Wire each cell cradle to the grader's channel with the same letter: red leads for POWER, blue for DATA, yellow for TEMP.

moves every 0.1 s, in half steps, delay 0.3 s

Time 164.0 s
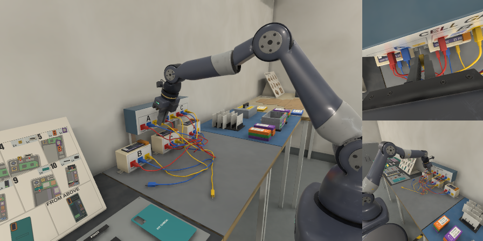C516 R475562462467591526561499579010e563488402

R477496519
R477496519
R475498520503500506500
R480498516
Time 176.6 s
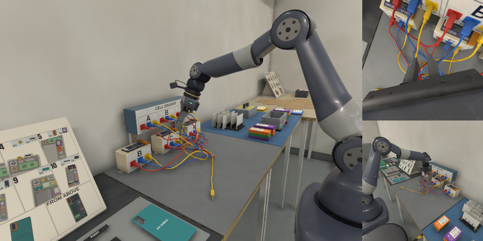C516 R494563455458591497492499600022e577480403

R520514457499462499500
R519514455500462500500
R519512458500462500500
R520512457500462500500
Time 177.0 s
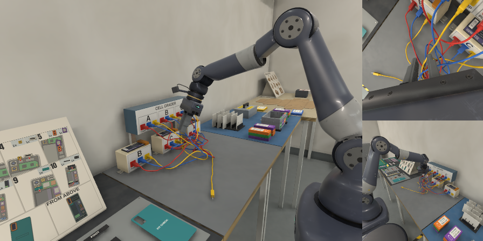C516 R498566446461591485464499593022e578479402

R519512458500462500500
R520512457500462500500
R519514458500462500500
R519512458500462500500
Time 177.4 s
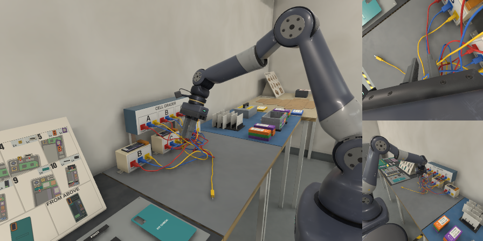C516 R502569437466591475439499579022e578478401

R519514458500464500500
R522514458500462500500
R520512460500462500500
R522512458500462500500
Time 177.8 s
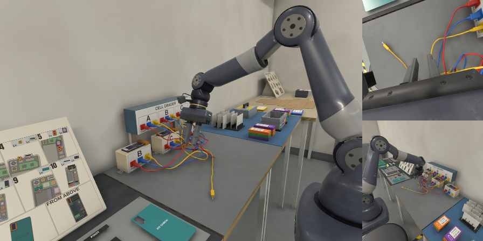C516 R505572427475591466418499558022e577478400

R520512460500464500500
R520512460500464500500
R522514458500466500500
R523518449500476500500
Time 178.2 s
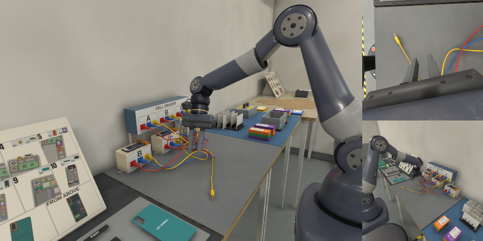C516 R509576418486591461405499532022e576478398

R530522432
R530530426
R528538430
R521542448
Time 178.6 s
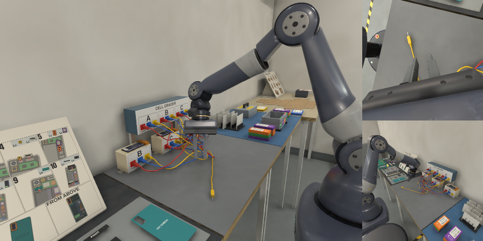C516 R514579408496591459400499509022e575478395

R512544472
R506534489
R503514497
hold
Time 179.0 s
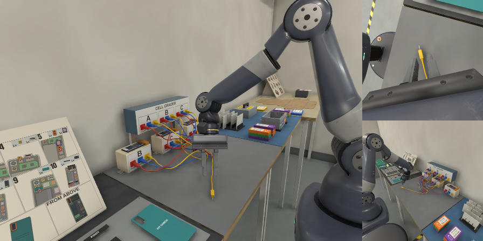C516 R519587393496591459400499508022e576476390

hold
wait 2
R501500501
hold
hold
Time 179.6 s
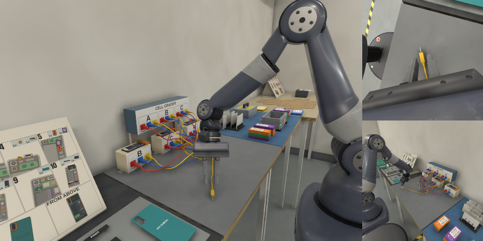C516 R520592392496591459400499508022e574477390

R501498501
hold
R503500500500500500493
R506506495500502500500
R507512490500504500500
R506518492500504500500
R503524494500504500500
R501528499500504500500
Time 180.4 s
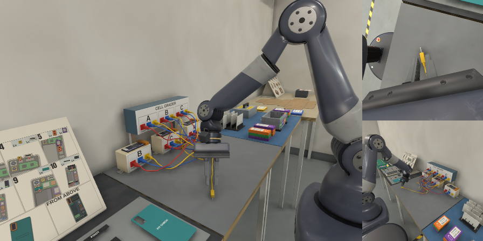C516 R520593391496591459400499509015e574477390

R500528500
R501518501
hold
hold
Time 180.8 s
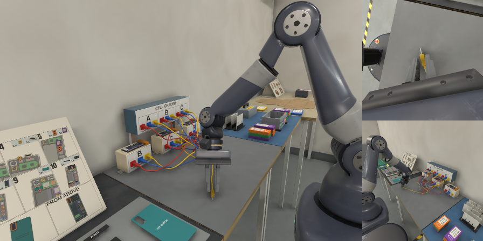C516 R521598391495591459401500512015e572478391

R501498499500500500485
hold
hold
hold
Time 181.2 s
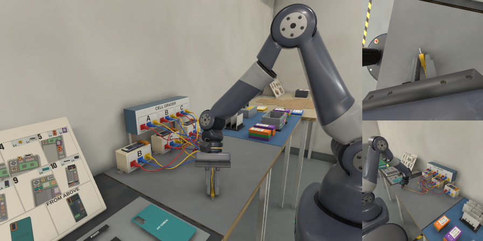C516 R521600391495591459401500512015e570480392

R501496501
R501478499
R502456496
R501428486500502500500
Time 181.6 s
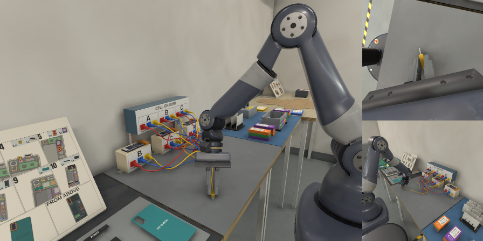C516 R521600390495591459401500512010e570479392

R499412479500504500500
R502416485500512500500
R508430500497524500500
R523456534497530500500
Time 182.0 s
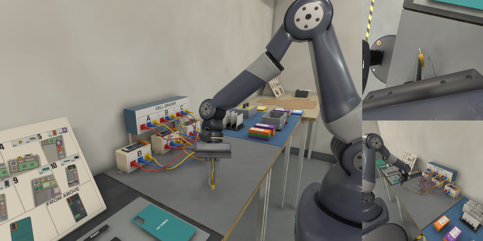C516 R520588388494591459401500513010e576476388

R534480564500532500500
R540494582500534500500
R544498587500536500500
R546500591500536500500
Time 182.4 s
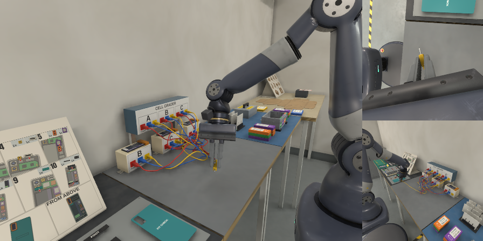C516 R523576392486591460405499531010e589470384

R546500594501538499500
R546500594501538499500
R546500594501538499500
R544500592501538499500
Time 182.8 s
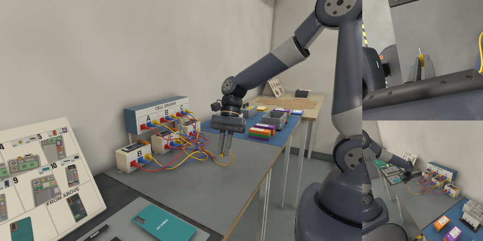C516 R533575411476590465417500556010e595469387

R544500592503538500500
R544502592501538501500
R546502594500538500500
R543500597500538500500
